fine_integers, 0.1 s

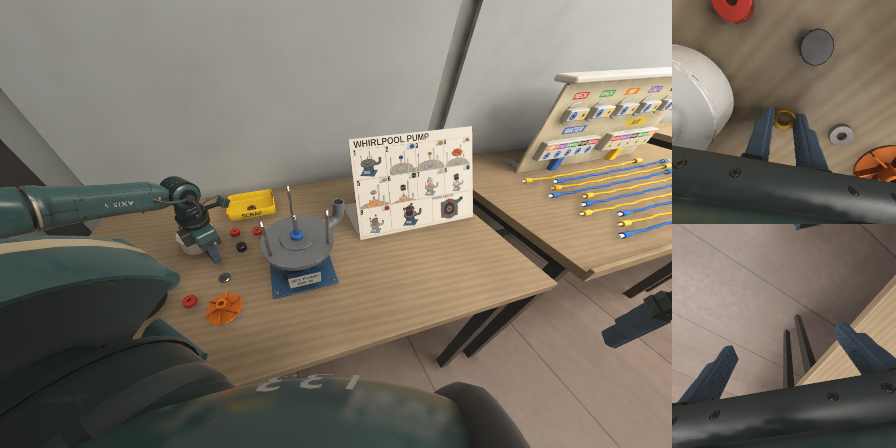R 383 -279 205, 0 0 -100, 0 100 0, 110. L 304 539 25, 0 0 -100, -26 -97 0, 23. Base. Head 29 41. Camera 103 41 506, 66 36 -66, 48 -88 0
38289,-27863,20548,1,-31413,2,11000,30352,53916,2465,-31125,4137,21,2269,0,0,0,4984,7204

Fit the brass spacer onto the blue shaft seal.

38274,-27886,20549,1,-31416,-4,11000,30846,52591,6465,-31126,4117,23,1006,-8,-5,-1,4981,7204
